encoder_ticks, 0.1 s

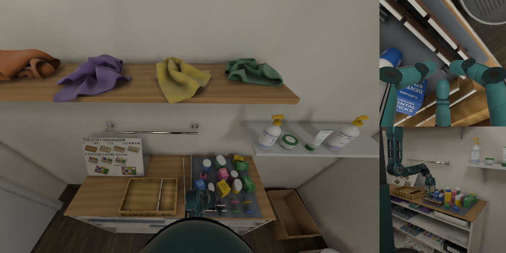R joints -5 -12 107 -37 -77 -105, 355 -38 93, 9 4 -100, -40 91 0, 21, tips 0 -18 153, 16 9 152, -16 9 153. Torso joints 824. Base. Head 8 44. Camera 111 11 943, 71 10 -69, 14 -99 0
1996,1912,3261,1632,1167,856,21,0,-18,153,16,9,152,-16,9,153,824,0,0,2048,2139,2548

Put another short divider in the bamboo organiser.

2065,1867,3263,1665,1315,699,21,0,-19,153,16,10,152,-16,9,153,823,0,0,2048,2139,2548
